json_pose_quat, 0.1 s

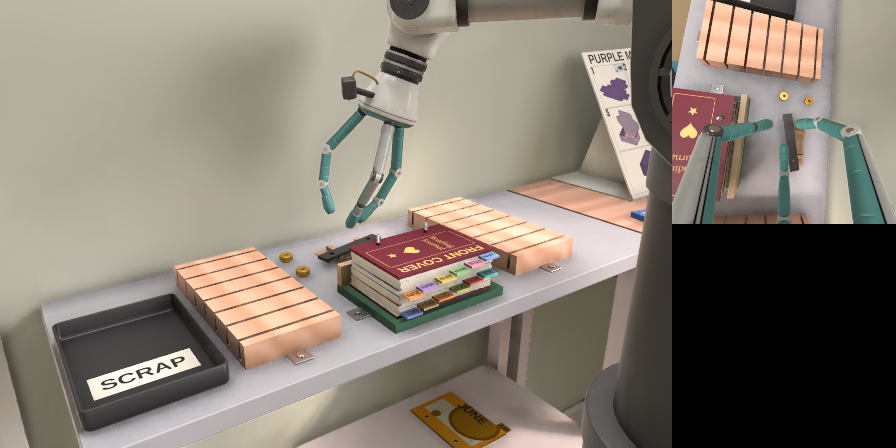R 586 -161 861, 13 34 -93, 93 -37 -1, 40, tips 0 -26 200, 23 13 200, -23 13 199. Base. Camera -93 255 1144, 81 -47 -35, -51 -86 -2
{"arm": {"position": [0.586, -0.161, 0.861], "rotation": [0.107, -0.814, -0.551, -0.151], "gripper": 0.040, "thumb": [0.000, -0.026, 0.200], "index": [0.023, 0.013, 0.200], "middle": [-0.023, 0.013, 0.199]}, "base": [0.000, 0.000, 0.000]}

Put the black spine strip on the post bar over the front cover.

{"arm": {"position": [0.597, -0.163, 0.852], "rotation": [0.073, -0.768, -0.627, -0.107], "index": [0.023, 0.014, 0.200], "middle": [-0.023, 0.014, 0.199]}}
